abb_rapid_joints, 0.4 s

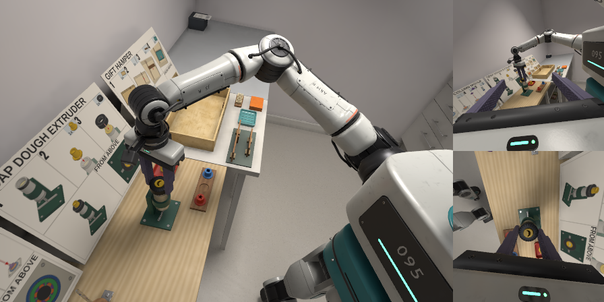R joints -59 137 53 79 -65 81 -27, 534 -328 158, 0 0 -100, 80 -60 0, 50. L joints 11 61 8 136 129 -49 138, 347 101 348, 22 -97 -7, -97 -21 -10, 128. Torso joints 368. Base. Camera 497 73 721, -21 -65 -73, -98 19 12
T_ROB_R: MoveAbsJ [-58.6,136.6,52.7,78.7,-65.0,81.1,-27.0], vmax, fine, tool0;
T_ROB_R: g_MoveTo 50.3;
T_ROB_L: MoveAbsJ [11.1,61.0,8.1,135.9,128.5,-49.0,137.6], vmax, fine, tool0;
T_ROB_L: g_MoveTo 128.0;
Set_torso [367.7];
Set_base [0.0,0.0,0.0];

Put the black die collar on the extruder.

T_ROB_R: MoveAbsJ [-59.4,136.5,52.2,79.1,-65.3,79.7,-26.9], vmax, fine, tool0;
T_ROB_R: g_MoveTo 40.4;
T_ROB_L: MoveAbsJ [11.2,61.0,8.0,135.9,128.5,-49.0,137.6], vmax, fine, tool0;
